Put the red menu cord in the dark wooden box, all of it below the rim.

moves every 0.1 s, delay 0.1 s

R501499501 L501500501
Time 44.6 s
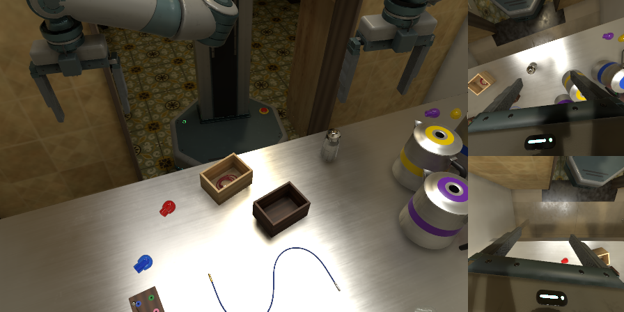C549 R422633400500600500598500518128e487600443 L573624403500600500598500518128e614590470

B504499496
B513498484
B524496470
B533494459
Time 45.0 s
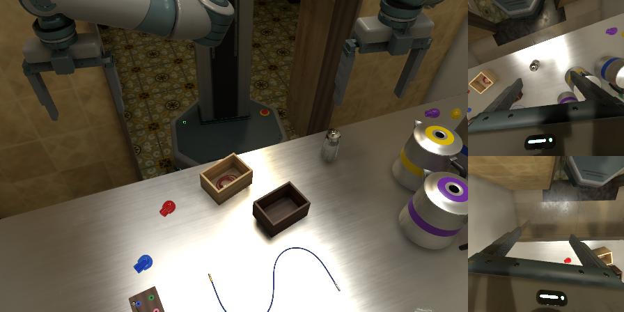C549 R417632400500600500599500515128e484600441 L568623398500600500599500515128e612590465

B540493452
B541492449
B538493453
B532495462
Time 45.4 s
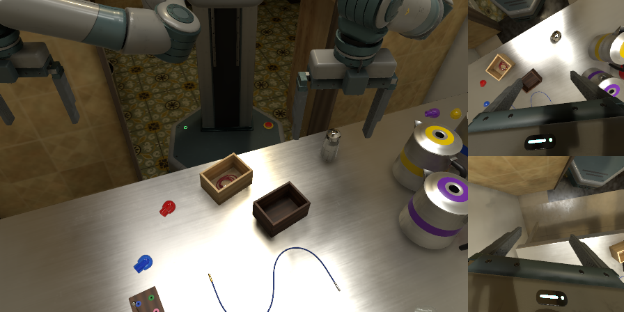C549 R393632395500600500600500500128e466600427 L542624371500600500600500500128e596590432

B522497473
B509498487
hold
hold
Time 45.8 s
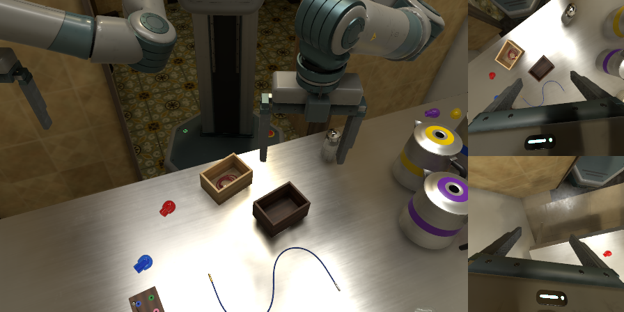C549 R382633393500600500600500494128e455600420 L529624360500600501600500494128e584590414

hold
L499502498
hold
hold
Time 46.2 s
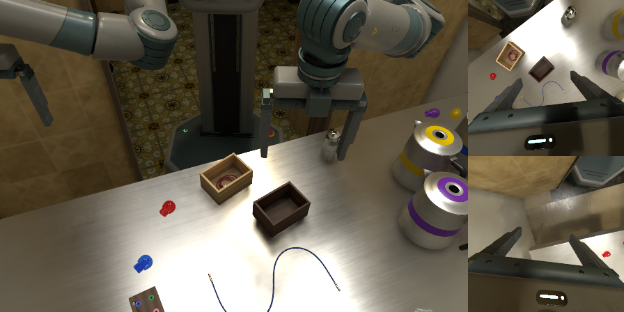C549 R382632394500600500600500494128e455600420 L529623361500600500600500494128e585590415

hold
hold
hold
L489504505500492500460e500497500
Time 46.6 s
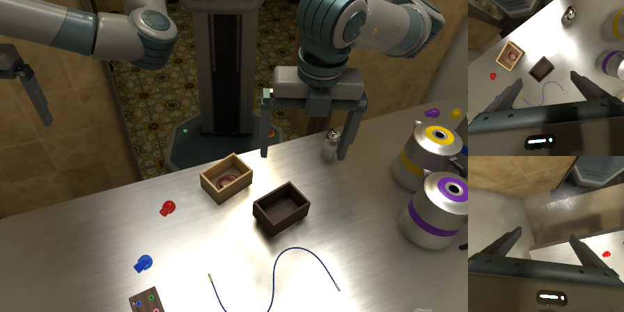C549 R382632394500600500600500494128e455600420 L529623361500600500600500494128e585590415

L477508511500484500460e499490499
L464512518500478500460e497484498
L456515522500476500460e494479497
L451517524500475500467e490476496
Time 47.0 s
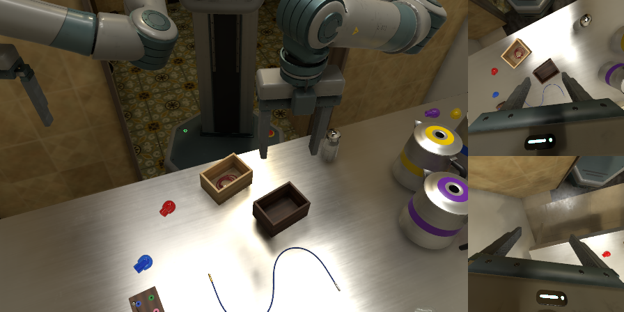C549 R382632394500600500600500494128e455600420 L520626366500600500599500515054e583586414

L450518525501475501500e484480494
L449519526501475501500e478490493
L450519525501475501500
L457519522500475501500
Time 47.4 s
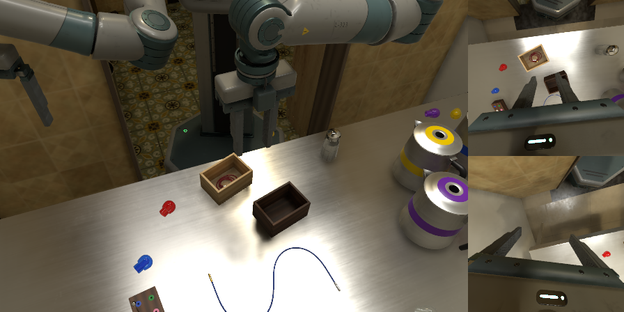C549 R382632394500600500600500494128e455600420 L503632374501600500590500543050e577581412

L466520517500476501500
L479527510500483501500
L490534505
L497533502500496500500
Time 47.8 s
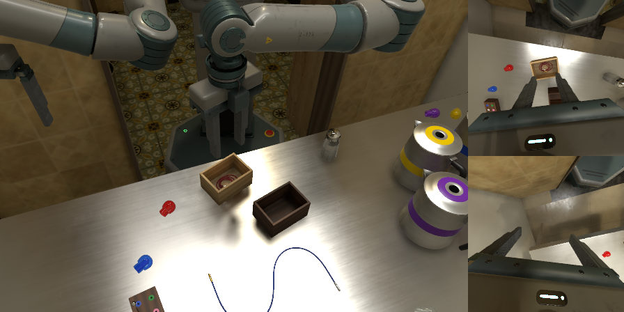C549 R382632394500600500600500494128e455600420 L495639379500600500580500560050e572584411

L499527501
L500517499
L500510500
L500505499
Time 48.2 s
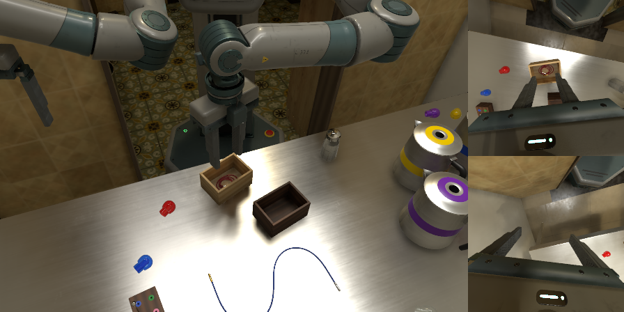C549 R382632394500600500600500494128e455600420 L494647379500600500578500562050e572590411

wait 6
L500501499
hold
hold
L500510500
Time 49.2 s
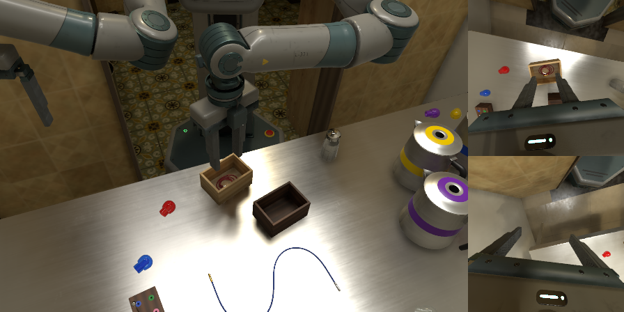C549 R382632394500600500600500494128e455600420 L494648379500600500578500562050e572591411

L500520500
L500530500
L500535500e500516502
L501536500
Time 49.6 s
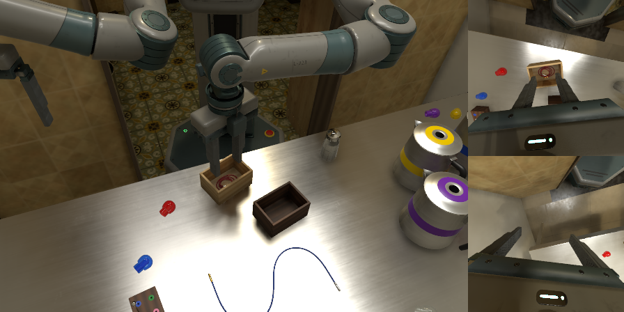C549 R382632394500600500600500494128e455600420 L494654379500600500578500562050e572594412

L500533500500500500514
L500528500
L500521500
L500514500
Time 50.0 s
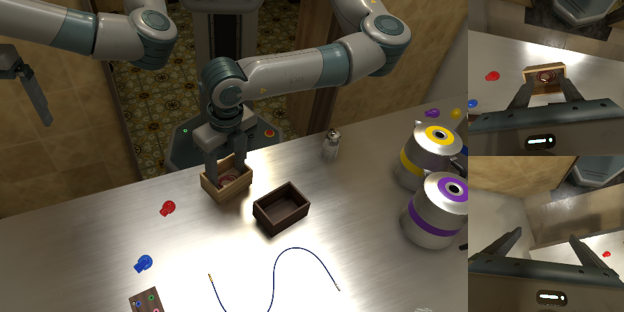C549 R382632394500600500600500494128e455600420 L494664379500600500578500562064e572599412

hold
hold
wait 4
L500502500
L500504499
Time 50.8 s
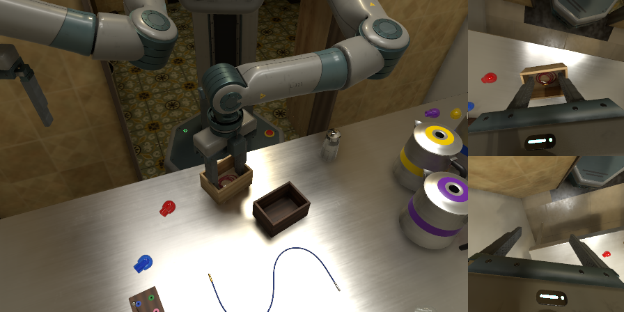C549 R382632394500600500600500494128e455600420 L494667379500600500578500562064e572601413

L500506499
L500508499
L500508500
L500509500
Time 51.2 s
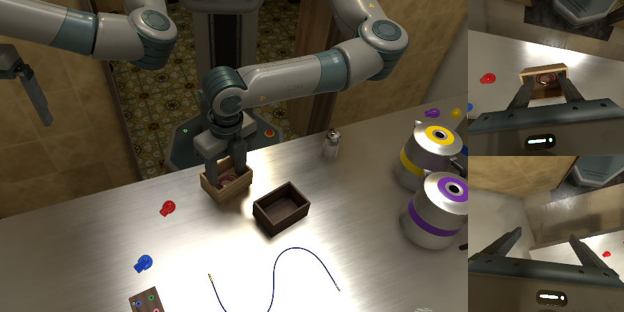C549 R382632394500600500600500494128e455600420 L494668379500600500578500562064e571602413

L500501500
hold
hold
hold
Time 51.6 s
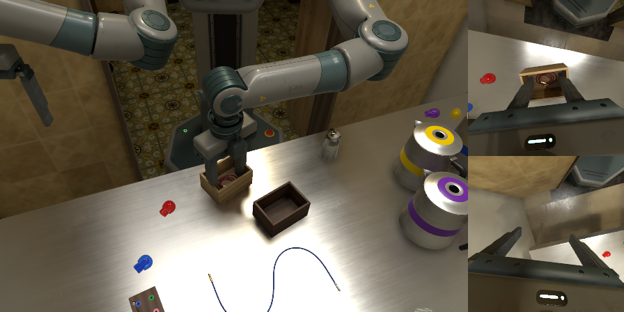C549 R382632394500600500600500494128e455600420 L494668379500600500578500562064e571602413

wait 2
L500501500500500500460
L500501500500500500460
L500502500500500500490
L500501499500500500490
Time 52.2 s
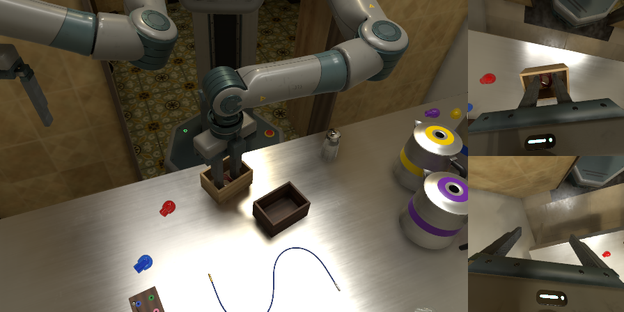C549 R382632394500600500600500494128e455600420 L494668379500600500578500562024e572602413

L500501499500500500490
L500501499500500500462
hold
hold
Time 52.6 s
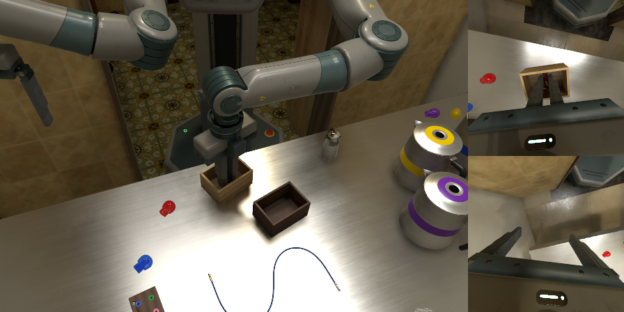C549 R382632394500600500600500494128e455600420 L494668379500600500578500562007e572602413

L500501500
hold
hold
hold
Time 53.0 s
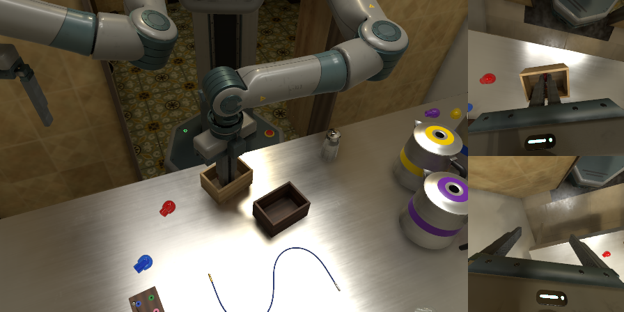C549 R382632394500600500600500494128e455600420 L494668379500600500578500562007e572602413

L500488500
L500474500
L500457499
L501448499
